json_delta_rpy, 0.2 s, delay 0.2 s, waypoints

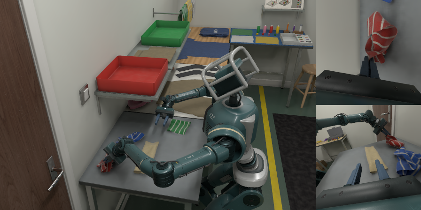R 430 -131 109, 8 97 -23, 100 -8 -1, 40. L 643 209 73, 65 -17 -74, -72 18 -67, 2. Base. Camera 76 1276 1095, 22 -83 -51, -97 -24 -3

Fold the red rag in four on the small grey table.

{"right": {"position": {"x": 0.1, "y": -0.1, "z": 0.2}, "rotation": {"roll": -0.3, "pitch": -0.1, "yaw": 0.4}}, "left": {"position": {"x": -4.8, "y": 2.9, "z": 18.0}, "rotation": {"roll": 0.7, "pitch": 3.6, "yaw": 2.3}, "grip": 0.01}, "base": {"forward": 0.0, "left": 0.1, "turn_left": 0.0}}
